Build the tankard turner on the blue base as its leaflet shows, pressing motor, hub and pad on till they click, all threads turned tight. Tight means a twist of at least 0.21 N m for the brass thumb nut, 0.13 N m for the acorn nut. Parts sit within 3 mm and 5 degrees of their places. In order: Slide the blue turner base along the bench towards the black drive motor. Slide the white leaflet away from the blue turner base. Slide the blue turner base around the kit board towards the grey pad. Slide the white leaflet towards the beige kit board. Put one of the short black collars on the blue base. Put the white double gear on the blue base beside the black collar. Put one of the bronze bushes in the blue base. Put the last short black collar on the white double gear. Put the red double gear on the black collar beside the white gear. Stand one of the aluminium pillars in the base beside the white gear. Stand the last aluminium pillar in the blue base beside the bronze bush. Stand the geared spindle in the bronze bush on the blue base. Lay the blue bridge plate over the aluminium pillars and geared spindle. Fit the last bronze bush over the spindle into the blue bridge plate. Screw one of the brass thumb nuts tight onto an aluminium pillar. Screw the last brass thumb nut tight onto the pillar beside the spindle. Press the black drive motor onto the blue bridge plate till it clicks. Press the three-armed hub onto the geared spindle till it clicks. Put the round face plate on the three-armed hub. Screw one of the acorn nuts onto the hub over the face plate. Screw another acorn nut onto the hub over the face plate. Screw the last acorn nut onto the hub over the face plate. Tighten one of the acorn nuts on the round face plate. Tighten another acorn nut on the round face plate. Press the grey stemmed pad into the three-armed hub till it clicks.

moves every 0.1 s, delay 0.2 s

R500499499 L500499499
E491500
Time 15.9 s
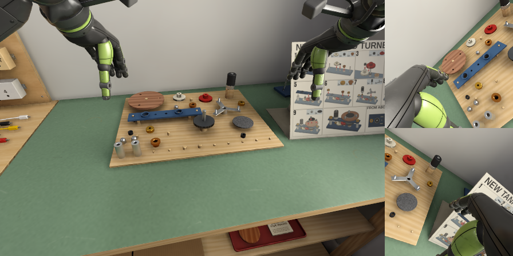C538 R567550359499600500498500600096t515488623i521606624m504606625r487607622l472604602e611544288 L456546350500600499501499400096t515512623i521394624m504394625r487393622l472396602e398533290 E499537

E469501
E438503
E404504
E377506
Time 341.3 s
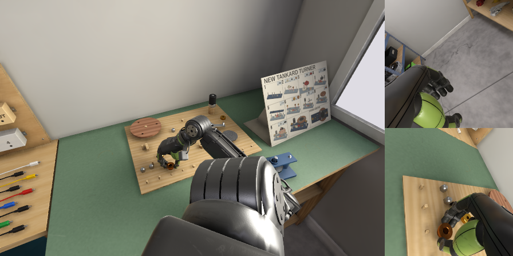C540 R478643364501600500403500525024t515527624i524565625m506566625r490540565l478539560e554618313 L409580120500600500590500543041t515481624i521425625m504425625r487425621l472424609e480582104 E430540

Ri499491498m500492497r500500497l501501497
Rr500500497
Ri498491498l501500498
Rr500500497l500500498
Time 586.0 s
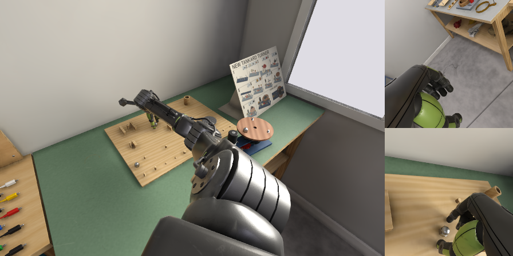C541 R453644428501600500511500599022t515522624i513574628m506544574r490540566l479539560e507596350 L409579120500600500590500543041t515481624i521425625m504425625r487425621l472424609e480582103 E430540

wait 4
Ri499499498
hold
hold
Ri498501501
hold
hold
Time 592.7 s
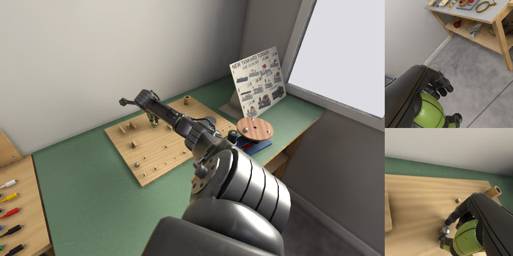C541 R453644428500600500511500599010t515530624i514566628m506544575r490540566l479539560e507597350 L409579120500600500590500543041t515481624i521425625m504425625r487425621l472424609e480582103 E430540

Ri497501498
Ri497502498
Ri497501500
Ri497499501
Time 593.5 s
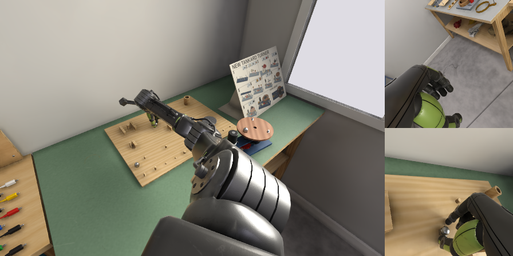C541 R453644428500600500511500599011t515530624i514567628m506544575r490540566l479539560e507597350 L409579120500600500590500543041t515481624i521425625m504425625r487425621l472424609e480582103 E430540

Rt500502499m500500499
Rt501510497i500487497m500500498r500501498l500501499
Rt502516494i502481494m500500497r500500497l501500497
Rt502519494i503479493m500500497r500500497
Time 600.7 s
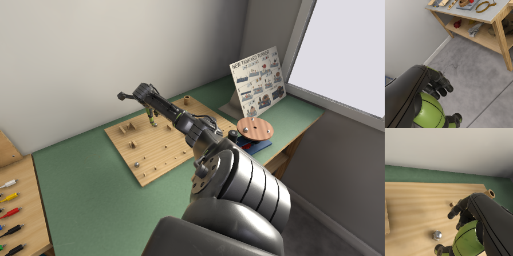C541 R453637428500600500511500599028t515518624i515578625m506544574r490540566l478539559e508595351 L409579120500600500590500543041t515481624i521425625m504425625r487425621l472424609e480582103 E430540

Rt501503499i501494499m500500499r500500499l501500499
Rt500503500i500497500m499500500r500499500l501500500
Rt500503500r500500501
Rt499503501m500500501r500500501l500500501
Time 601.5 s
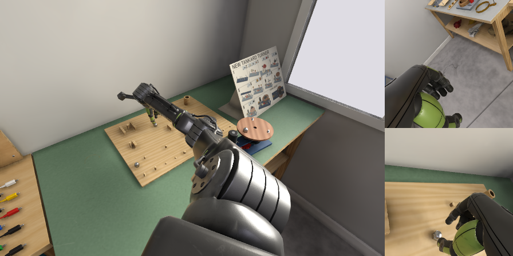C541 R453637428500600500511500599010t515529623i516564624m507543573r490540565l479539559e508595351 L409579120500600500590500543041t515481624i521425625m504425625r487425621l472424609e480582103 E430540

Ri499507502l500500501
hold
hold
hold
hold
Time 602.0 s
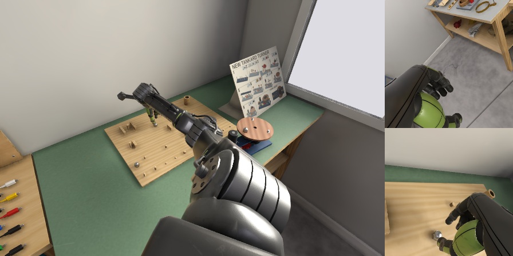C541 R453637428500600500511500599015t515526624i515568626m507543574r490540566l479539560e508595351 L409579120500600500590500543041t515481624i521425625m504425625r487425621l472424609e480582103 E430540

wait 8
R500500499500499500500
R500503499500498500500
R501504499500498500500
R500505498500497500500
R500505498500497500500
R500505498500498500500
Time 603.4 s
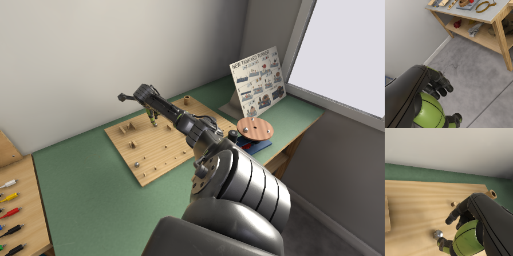C541 R453639427500600500508500600015t515526624i515568626m507543574r490540566l479539560e509595351 L409579120500600500590500543041t515481624i521425625m504425625r487425621l472424609e480582103 E430540

R500505498500498500500
R500505499500498500500
R500504500
R500505500
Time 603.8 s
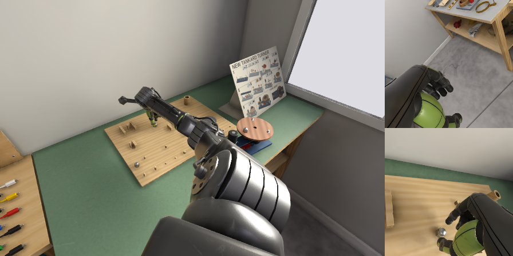C541 R453641427500600500504500600015t515526624i515568626m507543574r490540566l479539560e510596351 L409579120500600500590500543041t515481624i521425625m504425625r487425621l472424609e480582103 E430540

R500505499
R500505499
R500504500
R500499500
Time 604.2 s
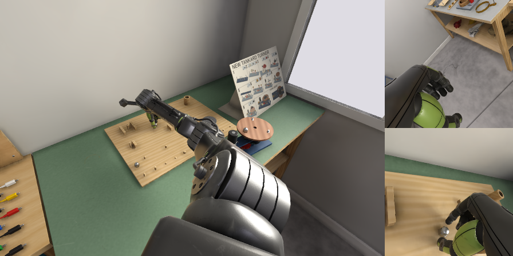C541 R453644427500600500504500600015t515526624i515568626m507543574r490540566l479539560e510597350 L409579120500600500590500543041t515481624i521425625m504425625r487425621l472424609e480582103 E430540

hold
hold
hold
hold
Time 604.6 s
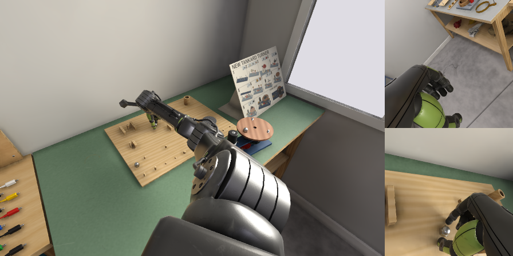C541 R453644427500600500504500600015t515526624i515568626m507543574r490540566l479539560e509597350 L409579120500600500590500543041t515481624i521425625m504425625r487425621l472424609e480582103 E430540

hold
Rt500502500i500498500
Rt500505500i501494500
Rt500505500
R501499499t500505500i501494500
Rt500504500i500494500
Rt500504500i500494500
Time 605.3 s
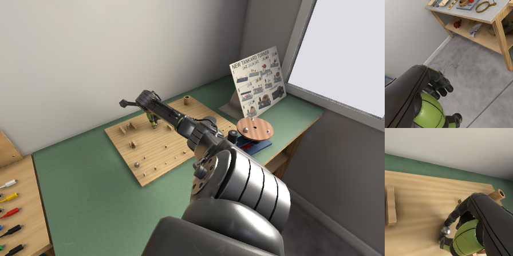C541 R453644427500600500504500600007t515531624i516562626m507543574r490540566l479539560e510597350 L409579120500600500590500543041t515481624i521425625m504425625r487425621l472424609e480582103 E430540

R500499500t500502499i500496498
Rt501509497i502490496m500500498r500500498l500500498
Rt501516495i503485494m500500497r500500497l501500497
Rt502518494i503484494
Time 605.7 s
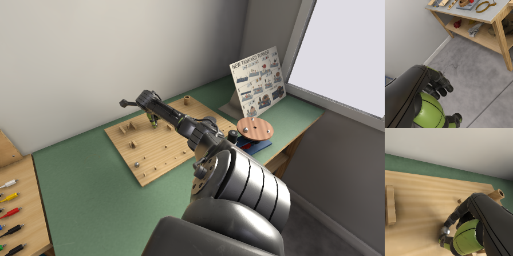C541 R453644427500600500504500600005t515531624i516559625m507543574r490540566l479539559e510597350 L409579120500600500590500543041t515481624i521425625m504425625r487425621l472424609e480582103 E430540

Rm500500497r500500497l501501497
Rm500500497r500500497
Ri502484494m500500497l500500498
Rm500500497r500500497l500500498
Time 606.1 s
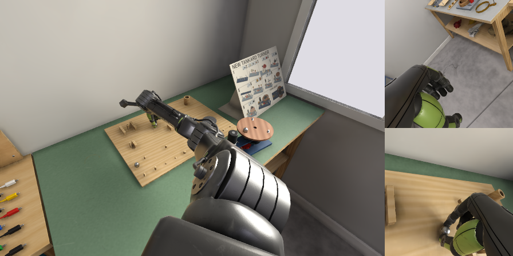C541 R453644427500600500504500600004t515533624i517559625m507544570r490540562l479540555e510597350 L409579120500600500590500543041t515481624i521425625m504425625r487425621l472424609e480582103 E430540

hold
Rm500500497r500501497l500501498
hold
Rm500500497r500501498l500501498
R501492499
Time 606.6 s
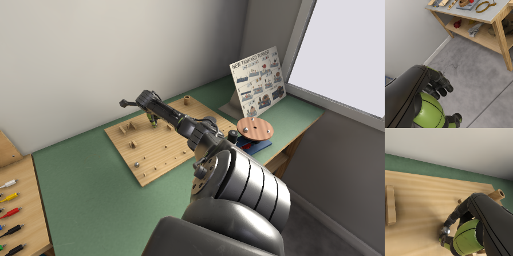C541 R453644427500600500504500600004t515533624i516559625m507544566r490541558l479540553e510597350 L409579120500600500590500543041t515481624i521425625m504425625r487425621l472424609e480582103 E430540

R501482499
R513476498m500501498r499501499l500501499
R532476495500502500500
R548479491500504500500
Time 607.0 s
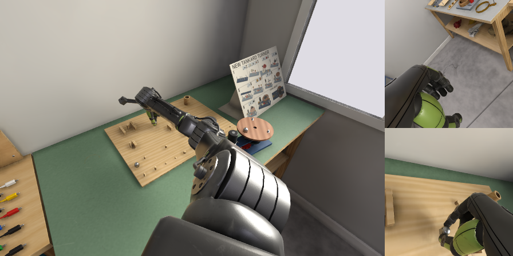C541 R455638426500600500504500600004t515533624i516559625m507544564r490541557l478541551e513595351 L409579120500600500590500543041t515481624i521425625m504425625r487425621l472424609e480582103 E430540

R554482489499504500500
R556483489499504500500
R555484489500504500500
R557485489500505500500
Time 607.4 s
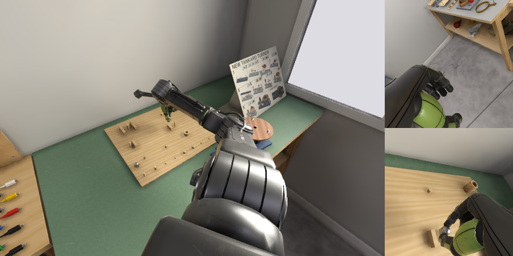C541 R477630423499600500510500599004t515533624i516559625m507545563r490542556l478542551e535591350 L409579120500600500590500543041t515481624i521425625m504425625r487425621l472424609e479582103 E430540

R558485490499505499500
R558485490499505499500
R557485490499505499500
R558486490500505499500
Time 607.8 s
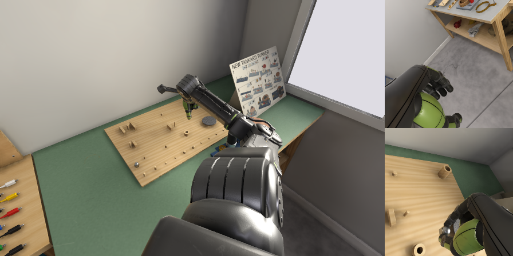C541 R502624419499600500517500599004t515533624i516559625m507545563r490542556l478542551e550595341 L409579120500600500590500543041t515481624i521425625m504425625r487425621l472424609e479582103 E430540

R559485490500505499500
R558485490499505499500e522504478
R557485490499505499500e521501480
R557486490500505500500e518501481
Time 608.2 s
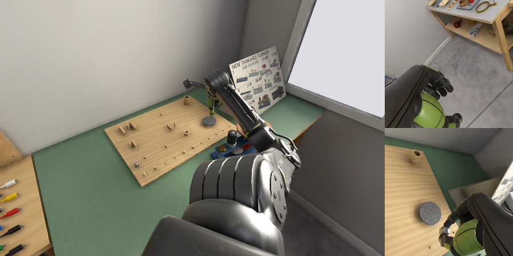C541 R527617414500600500524500597004t515533624i516559625m507545563r490542556l478542551e559599332 L409579120500600500590501543041t515481624i521425625m504425625r487425621l472424609e479582103 E430540

R557486490500505500500e516500482
R555485490500504499500
R550486491500504499500
R537494494
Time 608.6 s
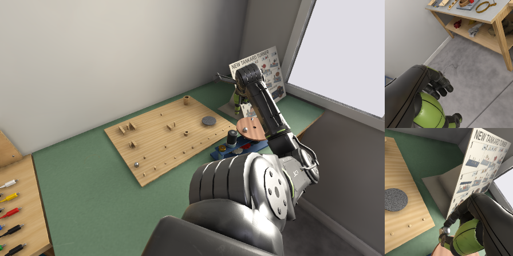C541 R552611410499600500530500595004t515533624i516559625m507545563r490542556l478542551e566599324 L409579120499600500590501543041t515481624i521425625m504425625r487425621l472424609e479582103 E430540

R520505497500502499500
R507509499
hold
hold
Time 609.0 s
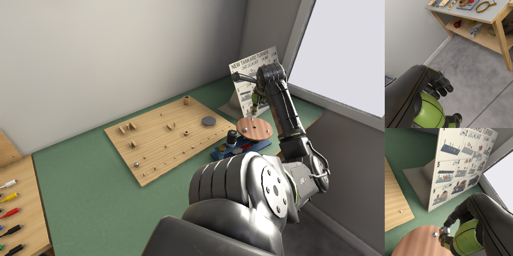C540 R563612409500600500533500594004t515533624i516559625m507545563r490542556l478542551e568600321 L408579120499600500590501543041t515481624i521425625m504425625r487425621l472424609e479582103 E430540

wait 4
R498499500
hold
hold
hold
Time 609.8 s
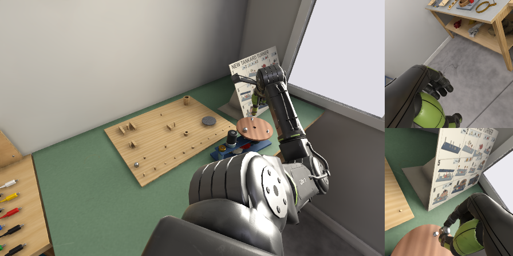C541 R563612409500600500534500594004t515533624i516559625m507545563r490542556l478542551e568600320 L409579120500600500590501543041t515481624i521425625m504425625r487425621l472424609e479582103 E430540

R499500501
R498503501
R498505500
R498505500
R498505500
R498505500
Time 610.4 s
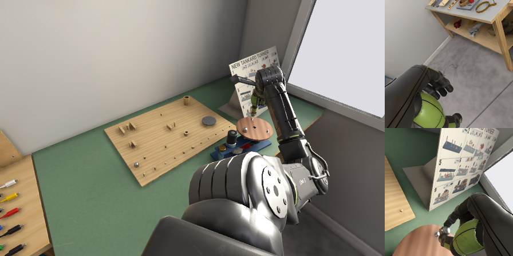C541 R562614409500600500534500594004t515533624i516559625m507545563r490542556l478542551e568601320 L409579120500600500590501543041t515481624i521425625m504425625r487425621l472424609e479582103 E430540

R499505500
R499505500
R499505500
R498504500
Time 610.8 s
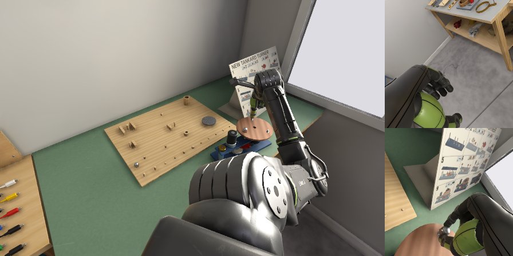C541 R562616409500600500534500594004t515533624i516559625m507545563r490542556l478542551e568602319 L409579120500600500590501543041t515481624i521425625m504425625r487425621l472424609e479582103 E430540

R498505500
R499505500
R499499500
hold
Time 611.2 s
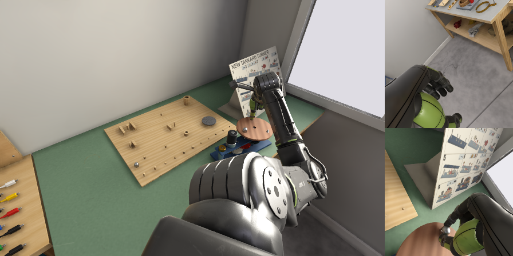C540 R562618409500600501533499594004t515533624i516559625m507545563r490542556l478542551e567603319 L409579120500600500590501543041t515481624i521425625m504425625r487425621l472424609e479582103 E430540

hold
hold
hold
hold
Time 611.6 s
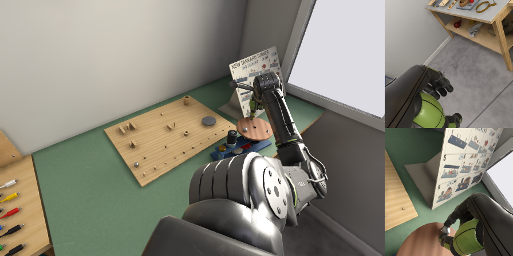C540 R562618409500600500533500594004t515533624i516559625m507545563r490542556l478542551e567602319 L409579120500600500590501543041t515481624i521425625m504425625r487425621l472424609e479582103 E430540

hold
R500499500
R500497500
R499496500
R499496500t503516494r500501499
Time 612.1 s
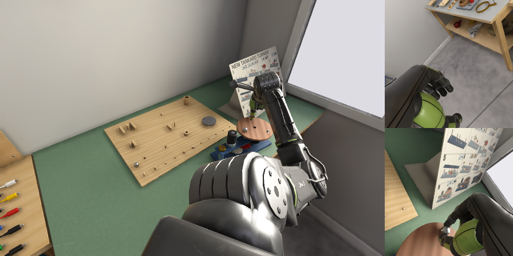C540 R562618409500600500534500594004t515533624i516559625m507545563r490542556l478542551e568602319 L409579120500600500590501543041t515481624i521425625m504425625r487425621l472424609e479582103 E430540

R499496500
R498496500
R498496500
hold
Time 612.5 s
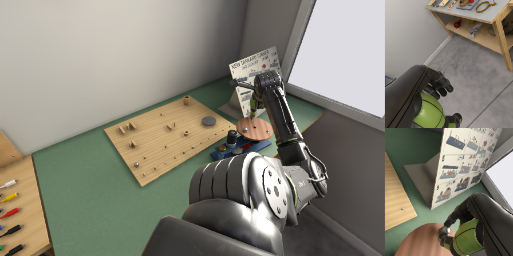C540 R562616409500600500534500594004t516533624i516559625m507545563r490543556l478542551e568602319 L409579120500600500590501543041t515481624i521425625m504425625r487425621l472424609e479582103 E430540

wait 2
R500500500
R500501501
R500502500
R500502500
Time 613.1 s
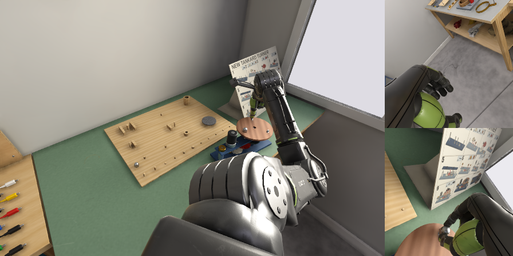C540 R562616409500600500534500594004t516533624i516559625m507545563r490543556l478542551e568602319 L409579120500600500590501543041t515481624i521425625m504425625r487425621l472424609e479582103 E430540

R500502500
R499503500
R499503500
R499503500
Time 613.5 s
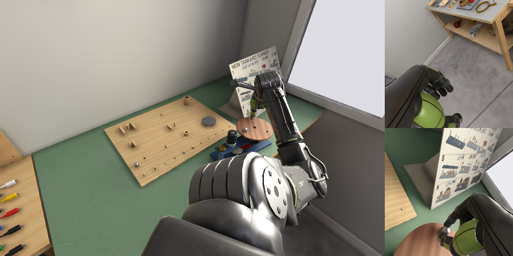C540 R563617409500600500533500594004t516533624i516559625m507545563r490543556l478542551e567602319 L409579120500600500590501543041t515481624i521425625m504425625r487425621l472424609e479582103 E430540

R499504500
R499504500
R499502500
R499499500
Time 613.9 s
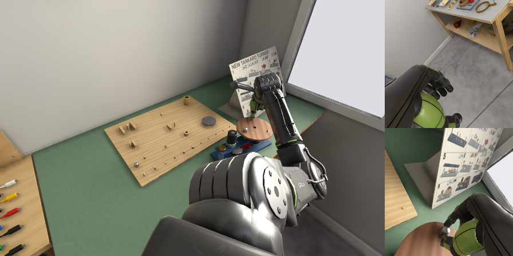C540 R563619409500600501533499594004t516533624i516559625m507545563r490543556l478542551e567603318 L409579120500600500590501543041t515481624i521425625m504425625r487425621l472424609e479582103 E430540

hold
hold
Rt501516495
hold
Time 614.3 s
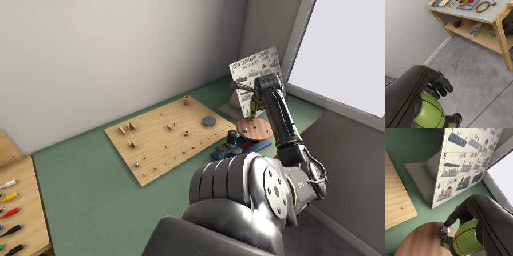C541 R562619409500600500533500594004t516533623i516559625m507545563r490543556l478542551e567603318 L409579120500600500590501543041t515481624i521425625m504425625r487425621l472424609e479582103 E430540

hold
R495499500499499501500
R491500500499498501500
R486500499500497500500
R483500496500497500500
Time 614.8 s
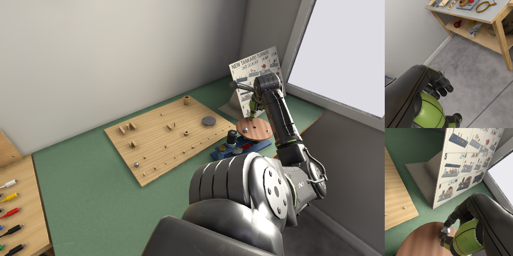C540 R561619409499600500532501595004t515533624i516559625m507545563r490543556l478542551e567603319 L409579120500600500590501543041t515481624i521425625m504425625r487425621l472424609e479582103 E430540

R481500493500496500500
R481500490500496500500
R483500486500496500500
R486499484499495500500
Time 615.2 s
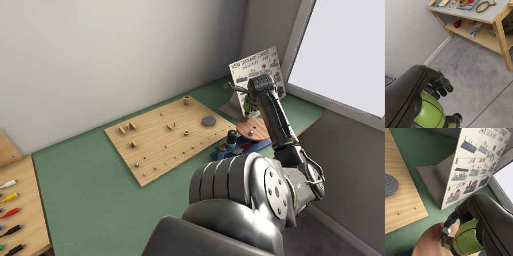C540 R554619406499600500527500596004t514533624i516559625m507545563r490543556l478542551e566605318 L409579120500600500590501543041t515481624i521425625m504425625r487425621l472424609e479582103 E430540

R489500482499495500500
R492500480500496500500
R496500479500496500500
R499499479499497500500
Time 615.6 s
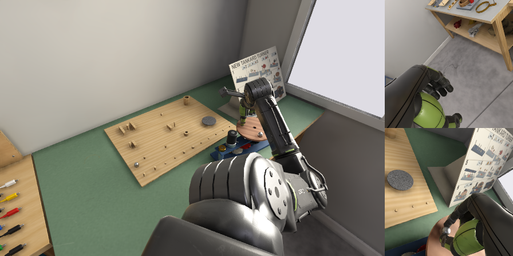C541 R549619398500600500520500598004t514533624i516559625m507545563r490543556l478542551e567607312 L409579120500600500590501543041t515481624i521425625m504425625r487425621l472424609e479582103 E430540

R503499480
R507500481t504516495
R510500482
R513500484
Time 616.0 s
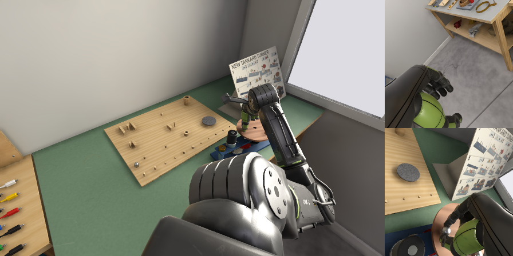C540 R551619389500600500518500598004t514533624i516559625m507545563r490543556l478542551e569609305 L409579120500600500590501543041t515481624i521425625m504425625r487425621l472424609e479582103 E430540

R516500487
R518499490
R519500494
R520500498
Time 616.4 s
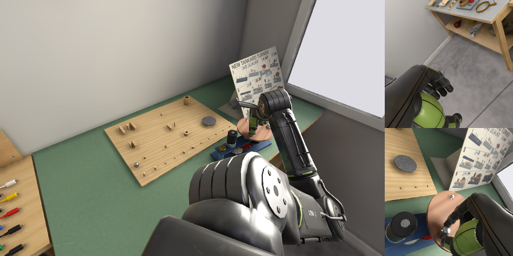C540 R558619383500600500518501598004t515533624i516559625m507545563r490543556l478542551e571610298 L409579120500600500590500543041t515481624i521425625m504425625r487425621l472424609e479582103 E430540

R521500501e507494494
R520500505500500500500
R518500509
R517500513
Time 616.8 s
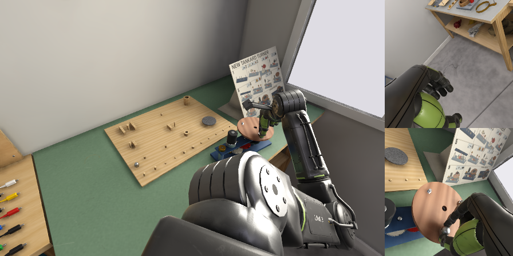C540 R567619384499600499518501598004t515532624i516559625m507545563r490543556l478542551e573608296 L408579120500600500590500543041t515481624i521425625m504425625r487425621l472424609e479582104 E430540

R515500516
R512500518
R508500520
R505500521
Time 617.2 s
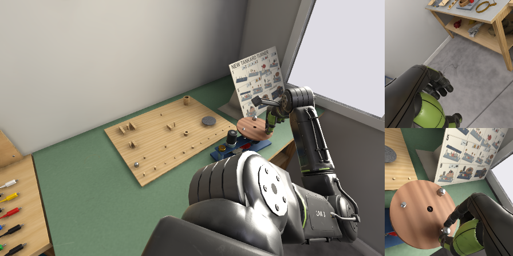C540 R573619390499600499517501598004t515532624i516559625m507545563r490543556l478542551e574605300 L408579120500600500590500543041t515481624i521425625m504425625r487425621l472424609e479582104 E430540

R501500521t504517495
R497500522
R493500522
R490500520
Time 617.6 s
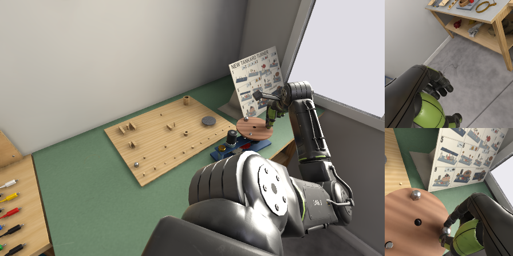C540 R575619399499600499517501598004t515532624i516559625m507545563r490543556l478542551e573602308 L408579120500600500590500543041t515481624i521425625m504425625r487425621l472424609e479582103 E430540

R487500518
R485500515
R482500513
R480500509
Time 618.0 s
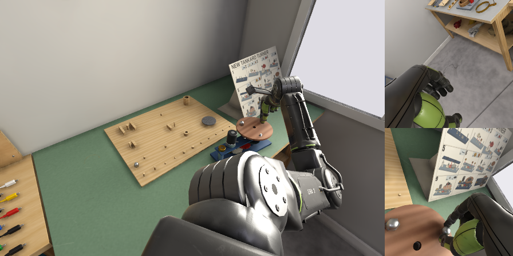C540 R570619406499600499517501598004t515533624i516559625m507545563r490543556l478542551e571601314 L408579120500600500590500543041t515481624i521425625m504425625r487425621l472424609e479581103 E430540

R480500506
R481500503
R485500500
R488500498
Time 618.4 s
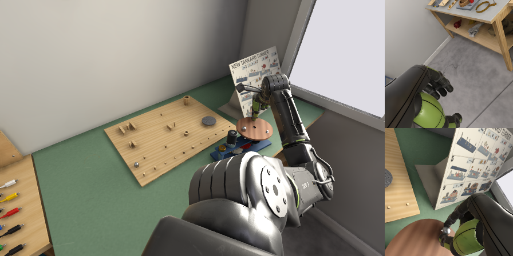C540 R562619409499600499517501598004t515533624i516559625m507545563r490543556l478542551e569601318 L408579120500600500590501543041t515481624i521425625m504425625r487425621l472424609e479582103 E430540

hold
hold
R499500500
hold
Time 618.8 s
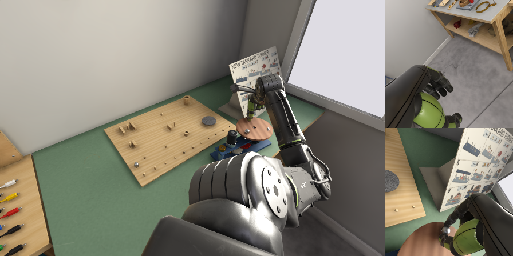C540 R559619409499600500517500598004t516533624i516559625m507545563r490543556l478542551e569602318 L409579120500600500590501543041t515481624i521425625m504425625r487425621l472424609e479582103 E430540

R498500500
R495500499
R491500498
R487500495
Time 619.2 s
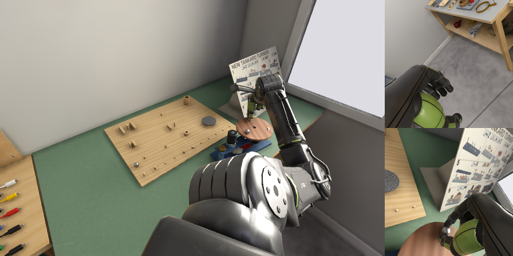C540 R559619408499600500517501598004t516533624i516559625m507545563r490543556l478542551e568602318 L408579120499600500590501543041t515481624i521425625m504425625r487425621l472424609e479582103 E430540

R484500492
R484500489
R484500486
R487500483
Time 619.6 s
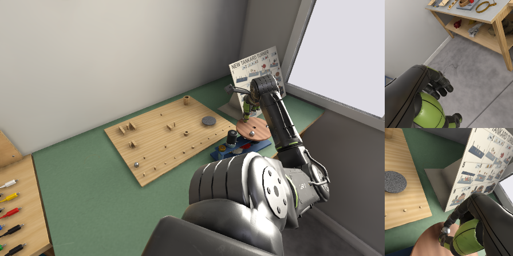C540 R553619405500600500518500598004t516533624i516559625m507545563r490543556l478542551e568604316 L409579120500600500590501543041t515481624i521425625m504425625r487425621l472424609e479582103 E430540

R490499481
R494499480
R497500479
R501500479
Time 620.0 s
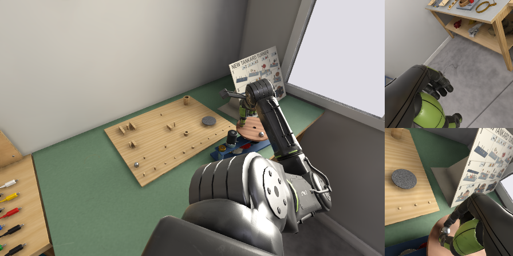C540 R549619397500600500518500598004t516533624i516559625m507545563r490543556l478542551e568607311 L409579120500600500590501543041t515481624i521425625m504425625r487425621l472424609e479582103 E430540

R505499480e506502481
R508499482e507500481
R511500483
R514500485
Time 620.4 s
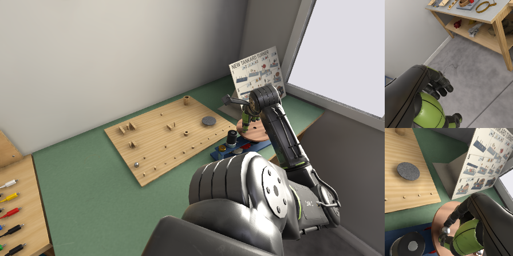C540 R551619389499600500518500598004t516533624i516559625m507545563r490543556l478542551e571608303 L409579120499600500590501543041t515481624i521425625m504425625r487425621l472424609e479582103 E430540

R517500488
R519500492
R520500496
R520500500
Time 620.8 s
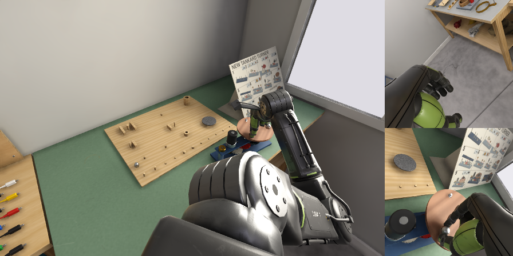C540 R559619383499600500517500598004t516533624i516559625m507545563r490543556l478542551e572608297 L409579120500600500590500543041t515481624i521425625m504425625r487425621l472424609e479582104 E430540

R521500503
R520500507
R518500511
R515500514
